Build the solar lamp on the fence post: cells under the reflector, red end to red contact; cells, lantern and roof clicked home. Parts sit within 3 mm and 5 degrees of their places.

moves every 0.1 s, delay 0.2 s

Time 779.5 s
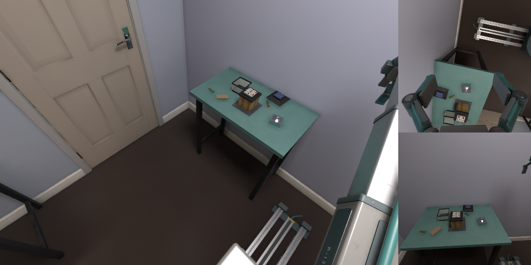C551 R670620387512599502446509416096e649571366

hold
B502500503
B508500512
B517500525
B526500539
B535499550
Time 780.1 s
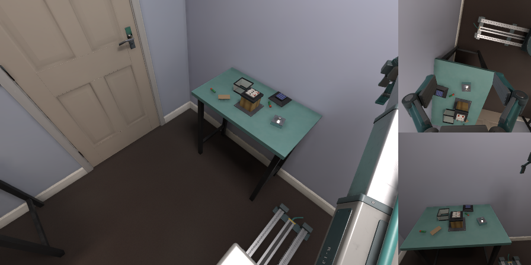C551 R670620387512599503446509416096e650571365

B542497560
B547495568
B551493574
B554489578
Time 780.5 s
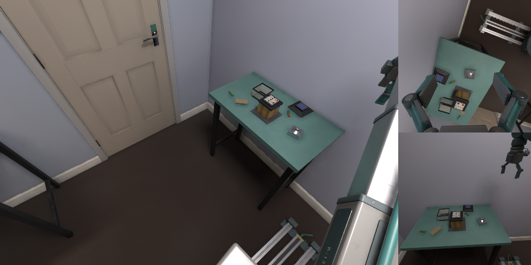C551 R670620387512599503446509416096e651571362

B556485580
B555483580
B551481578
B546479573
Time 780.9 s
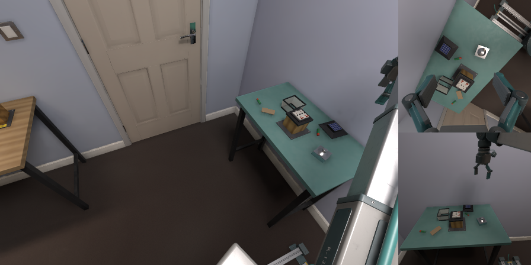C551 R670620387512599502446508416096e651571362

B540478566
B534480557
B527483548
B520486536
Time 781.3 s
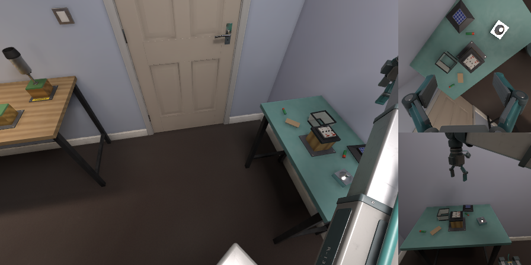C551 R669620387512599502446508416096e650571364

B512490523
B505495510
hold
hold
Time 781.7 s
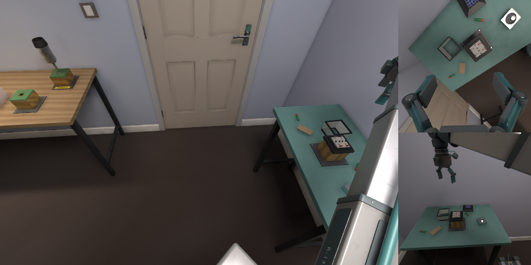C551 R669620387512599502446508416096e649571366

hold
hold
hold
hold
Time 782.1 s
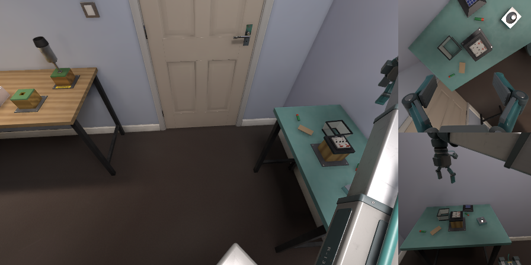C551 R670620387512599502446509416096e649571366

R502503496501503500460
R504507492502507500460
R507516486504513499460
R509524482506518499460
R510531479507522499460
R511535478507523499460
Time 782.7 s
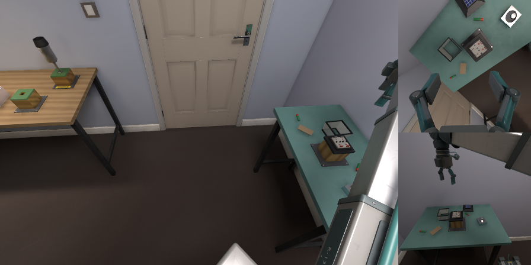C551 R671622385512599504441510420079e650573364

R511536478508524499472
R511537479508524499500
R511537479509525500500
R511537480509524500500
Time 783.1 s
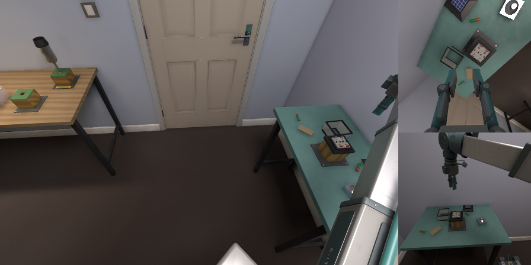C551 R674632379515599508424516437024e651582355

R511538480509524501500
R511538481509524501500
R510538481509524501500
R510539481509524502500
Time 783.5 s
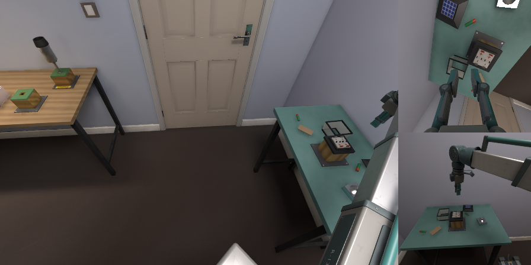C551 R677644372517598513410521461023e652593346

R510539481509524502500
R510540482509524502500
R510539484509524502500
R511540484510524502500
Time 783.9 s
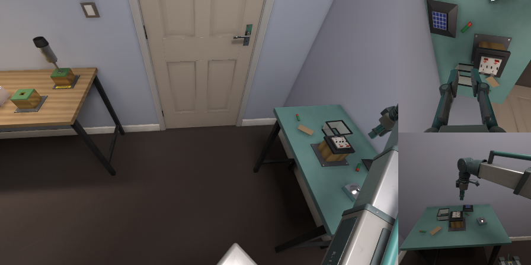C551 R681656367520596518403522488023e653605338

R511539484510524503500
R510540485510523503500
R510540486510523504500
R510541487511523504500
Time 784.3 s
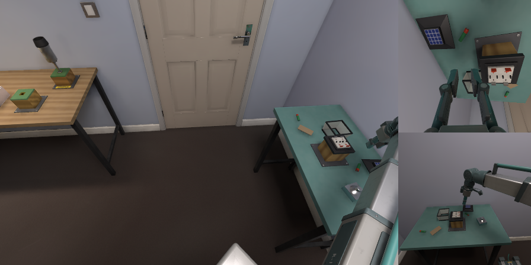C551 R684669361523595522403519515023e654616331

R509542489511523504500
R509542490511523504500
R508542493510522504500
R508541495510521505500
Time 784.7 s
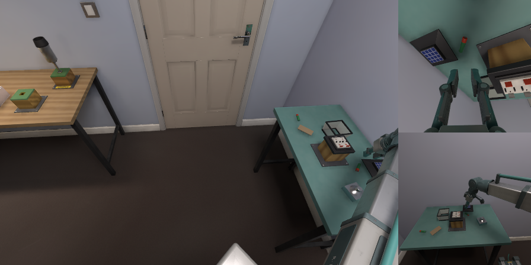C551 R687681357525593527410512541023e655628324

R507536499508516504500
R505531501506511503500
R504520502503506501500
R502511501
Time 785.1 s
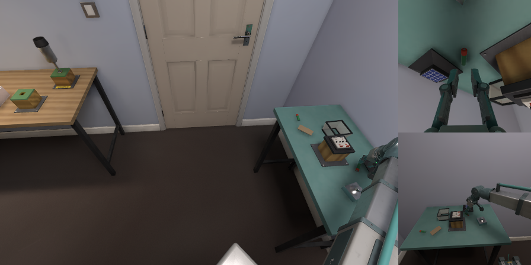C551 R690694355527591531421502561023e656640321

hold
hold
hold
R500509501
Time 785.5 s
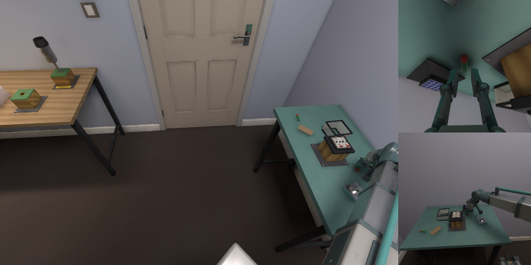C551 R691699356528591532424500565023e657645321

R501517502
R502522503
R503520503
R502513502
hold
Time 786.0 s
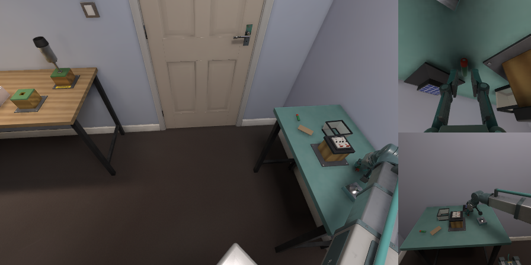C551 R691703356528591532424500565023e657648321

hold
hold
R500500500500500500477
hold
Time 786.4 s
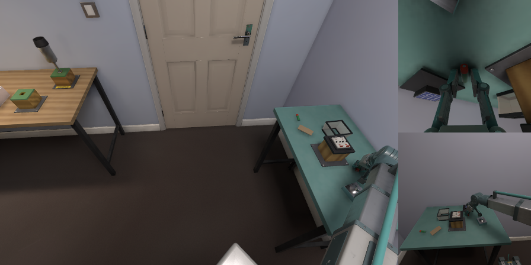C551 R691706357528591532424500565023e658651322

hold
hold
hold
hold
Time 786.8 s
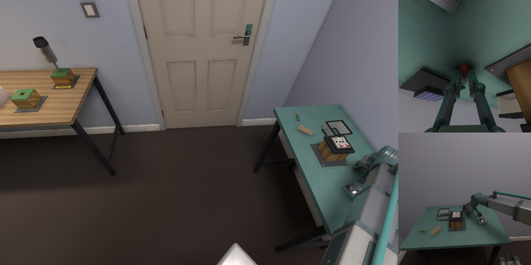C551 R691706357528591532424500565013e658651322

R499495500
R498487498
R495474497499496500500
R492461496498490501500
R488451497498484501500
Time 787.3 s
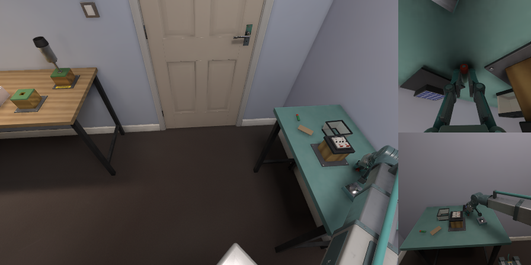C551 R691705357528591532424500565012e657650322

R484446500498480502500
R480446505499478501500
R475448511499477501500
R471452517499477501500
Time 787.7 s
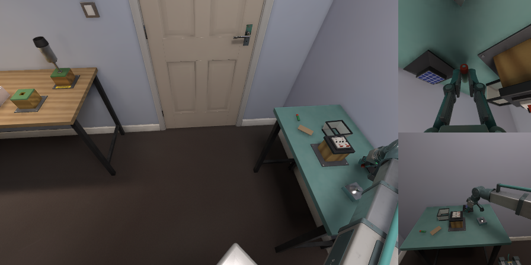C551 R688692356523591534416501555013e657638320

R467457522500477501500
R465463527501477501500
R462470532501477500500
R461481534502477500500
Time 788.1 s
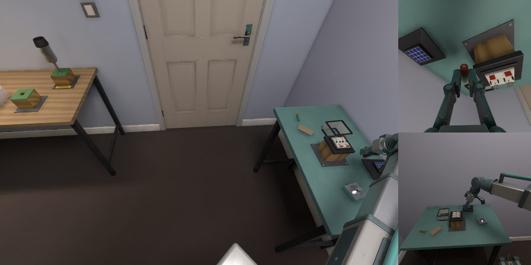C551 R680676360513592537405500532012e654624322

R461493537502478500500
R467505531502480500500
R477514523502484500500
R487516513502489500500
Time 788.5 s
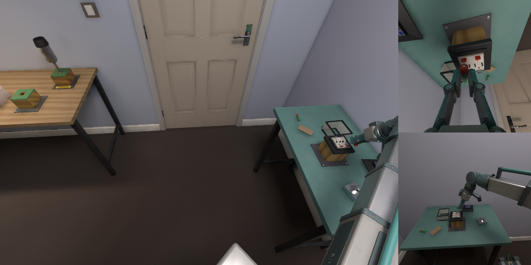C551 R668669370503592540400500508012e649618329

hold
R498506502
hold
hold
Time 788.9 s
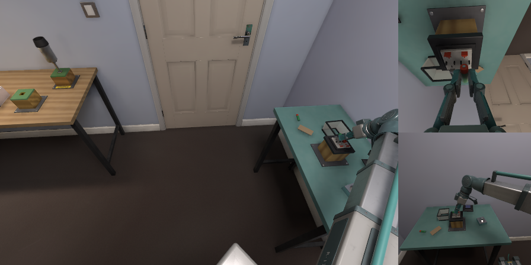C551 R662673376497591542400500494012e647622333

hold
R500506499
R499512499
R499516499
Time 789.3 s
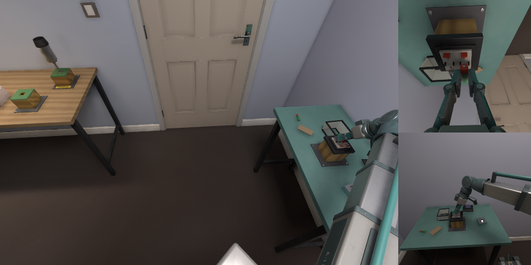C551 R662673376497591542400500493012e647623333

R499516500
R500511500
hold
hold
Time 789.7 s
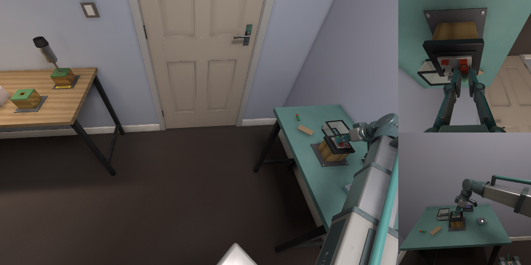C551 R662678376497591542400500493012e647626333

hold
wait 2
R500503500499500500510
R500503500499500500507
hold
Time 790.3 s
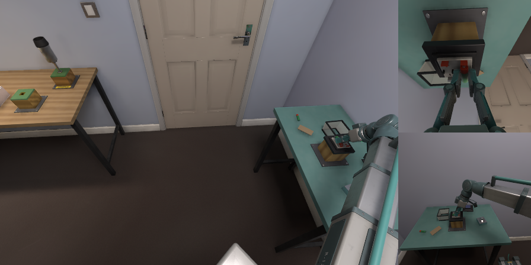C551 R662678376497590543400500493012e647627333

hold
R500497500
R500488502
R500484505
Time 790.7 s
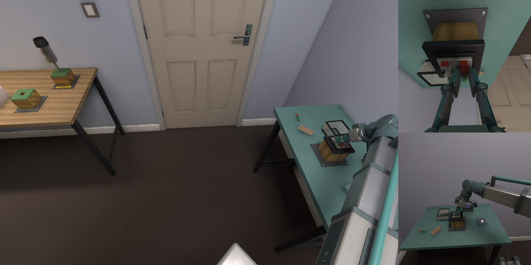C551 R662678376497590543400500493018e647627333

R499486508
R499492507
hold
R500499502
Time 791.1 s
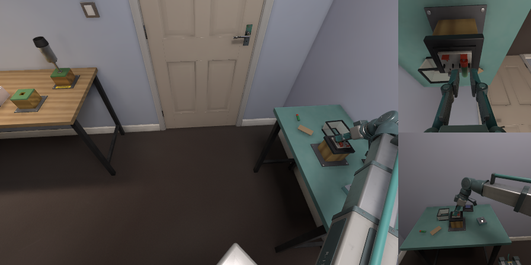C551 R662675378497591542400500493020e647624335

hold
R500500501500500500480
hold
hold
hold
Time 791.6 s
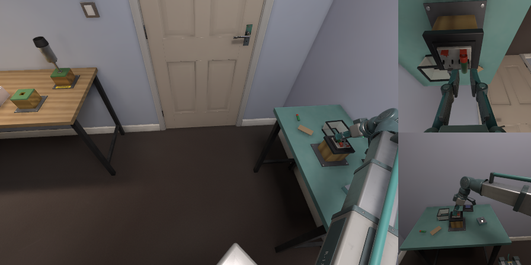C551 R661674379497591542400500493020e647623336

hold
hold
R500502500
R500506500
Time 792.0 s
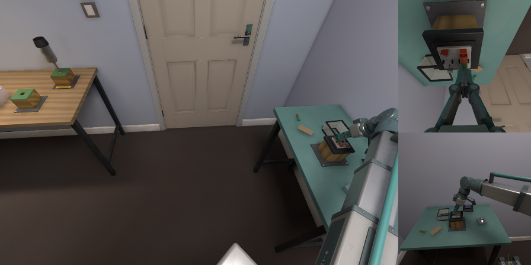C551 R661674379497591542400500493000e647623336

R500509500
R500511500
R500512500499500500500
R500515501
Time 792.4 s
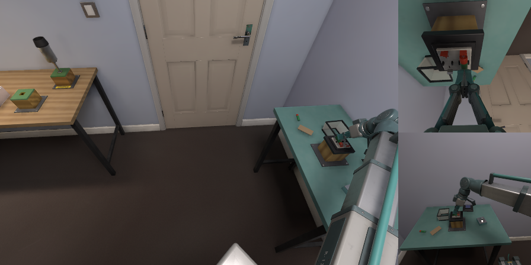C551 R661675379497591542400500493000e647624336

R500514501498500500500
hold
hold
hold
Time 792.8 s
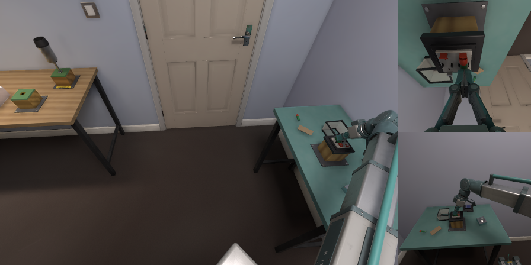C551 R662677380498591542400501493000e647626337

R501504500500500501500
R500496502
R496494516500501501500
R491495534499503500522
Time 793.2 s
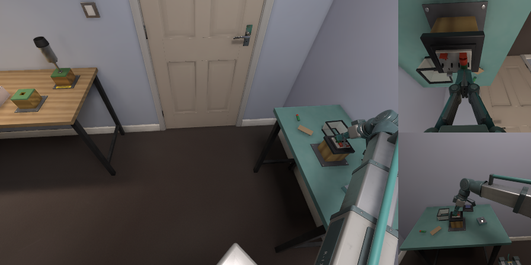C551 R662676379498591542400500493000e647625337

R487502551498504500500
R484512560498504500500
R483520564497505500500
R482524565498505500500
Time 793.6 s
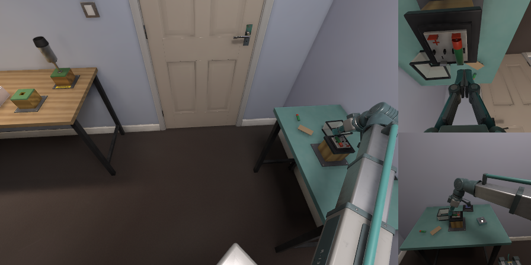C551 R659676389498591541400500496003e645624344

R482526566497505500500
R483528565498505500500
R483528565498505500500
R483529564498505500500
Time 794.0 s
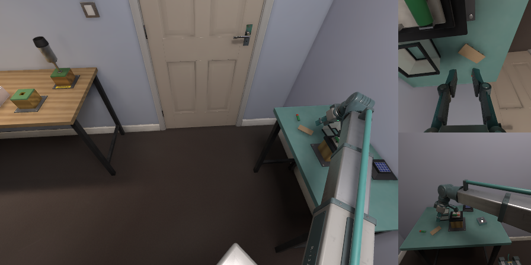C551 R653683409500593538400500501028e641629364

R483530562497505500500
R485531557498505500500
R489529544
R493526529499502500500
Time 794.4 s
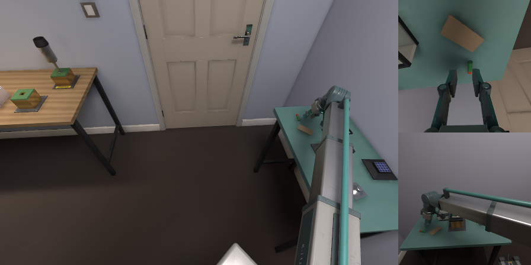C551 R648692429502594535400500507028e636637385

R496517516
hold
hold
R500501500
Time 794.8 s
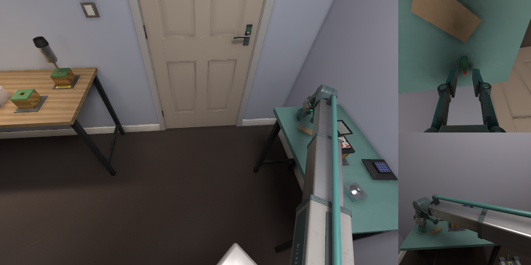C551 R646700439503594534400500509028e633644397

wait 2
R501508501
R501515502
R501519503
R500518503
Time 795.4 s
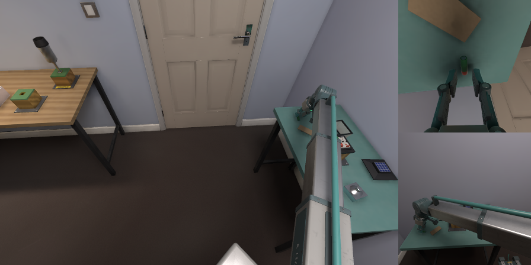C551 R646700439503594534400500509028e633645397

R500512502
hold
hold
hold
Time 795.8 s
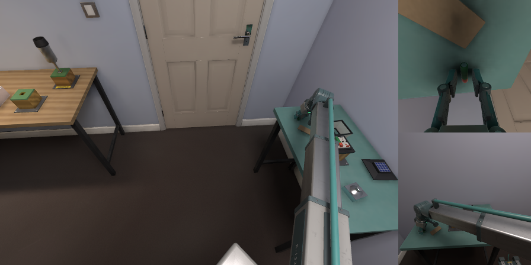C551 R646706440503594534400500509028e633650398

R500500500500500500472
hold
hold
hold
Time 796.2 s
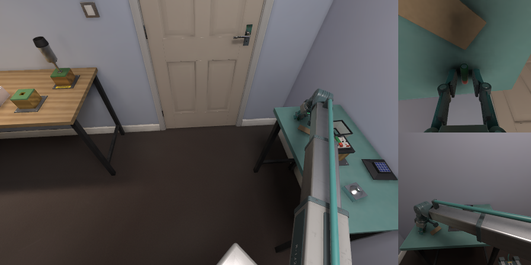C551 R646706440503594534400500509027e633650398

hold
hold
hold
hold
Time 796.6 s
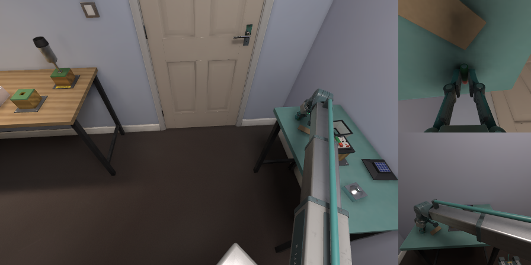C551 R646706440503594534400500509012e633650398

R500491498500501500500
R500483497500503501500
R500475495498509503500
R500474493497515505500
R501475492495520507500
R501477492495523507500
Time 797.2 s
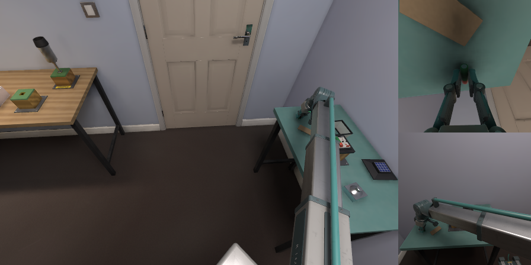C551 R646702439503594534401499512012e633647398

R502478491495524507500
R503480490495525507500
R503481488495525507500
R504481487495525506500
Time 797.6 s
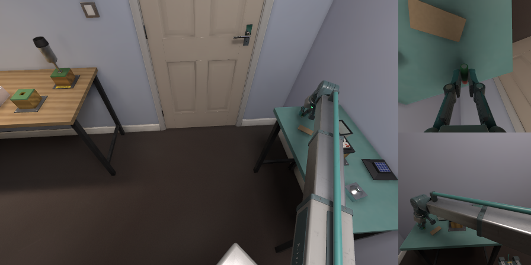C551 R646695437503596528406493534012e634639398

R504482486494525506500
R504483486494525505500
R505484485494525505500
R505485485495525505500
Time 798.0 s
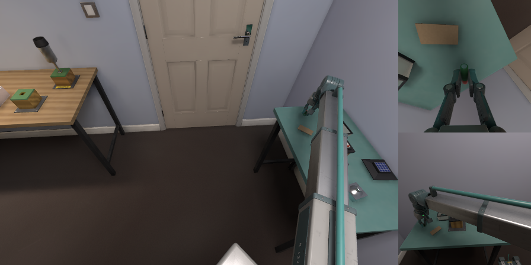C551 R647689433503597522420489559012e634633398

R506485483495525504500
R506486483495525504500
R507487482494525503500
R507488482494526503500
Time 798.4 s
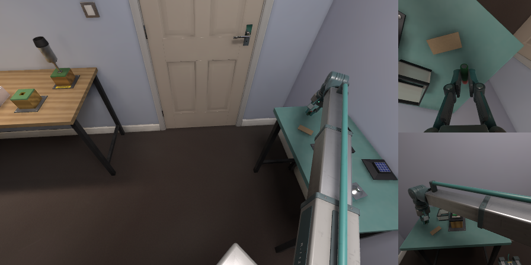C551 R649684428503599516439489579012e636628397

R507489482495526502500
R507489481495526502500
R508490480495525502500
R508490480495525501500
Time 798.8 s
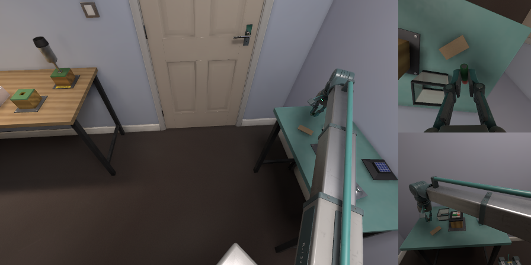C551 R651680423503600509464493593012e638624396

R508491480494525501500
R508492480494526500500
R508493480494526500500
R508494480495526500500
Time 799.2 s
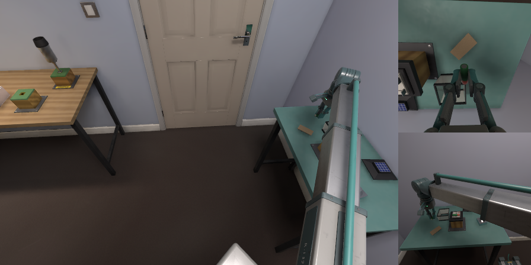C551 R653677416503600503490498600012e640621393

R508494480495525499500
R509494479495525499500
R509494479494525498500
R509495479494526498500
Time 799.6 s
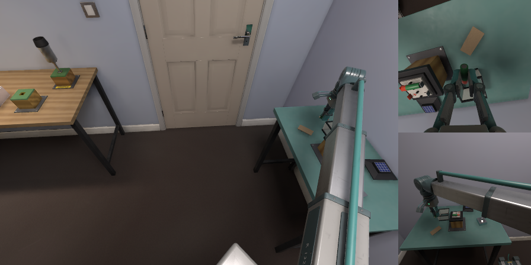C551 R656675410503600496518503598012e642619391

R509495479494526497500
R509496479495526497500
R509496479495525497500
R509497479495525496500
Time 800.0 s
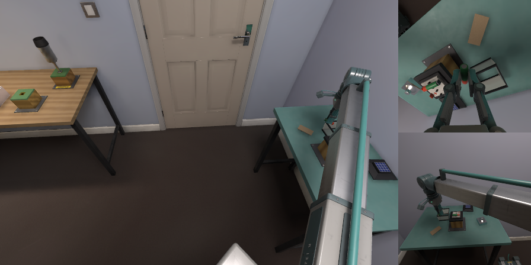C551 R659673404503599489545509589012e645618388

R509497479495525496500
R509498479494525495500
R509498478494525495500
R509499479494525495500
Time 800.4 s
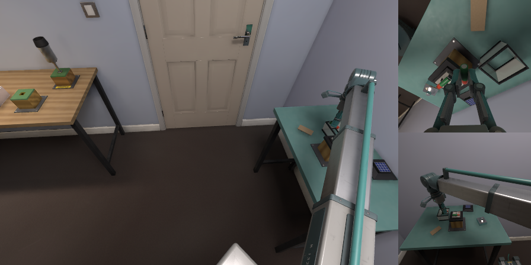C551 R661672397503599483568511573012e647617385

R509499479495525494500
R509500479495525494500
R509500479495525493500
R509501479494525493500
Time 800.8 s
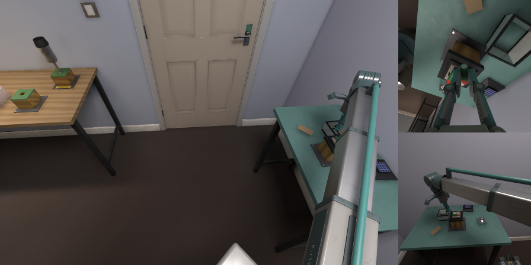C551 R664672390502597476585510551012e650618383

R509502479494524493500
R509503480495523493500
R507504484496519494500
R505505488497514495500
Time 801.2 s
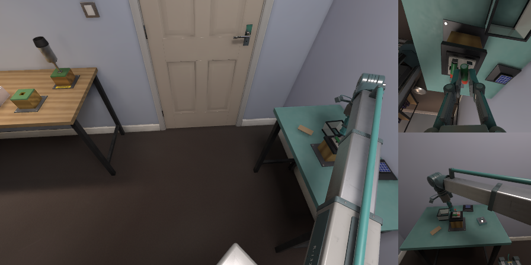C551 R667672384502595470596506526012e652619380

R503504493498508497500
R501503497499504498500
R501501499
R500500500
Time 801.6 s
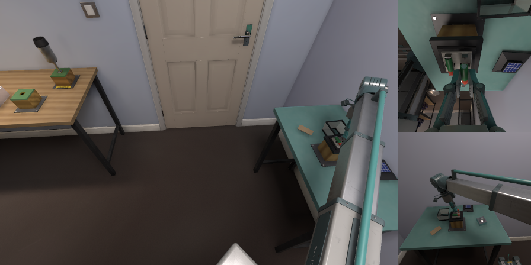C551 R669673379502594466600501508012e654621378

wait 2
R500506502501500500500
R500512503502500500500
R500516503
R500515502
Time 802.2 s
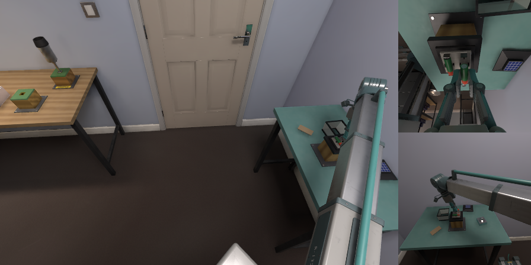C551 R669674379503594466600500507012e654621378

R500510500
R500506501
hold
hold
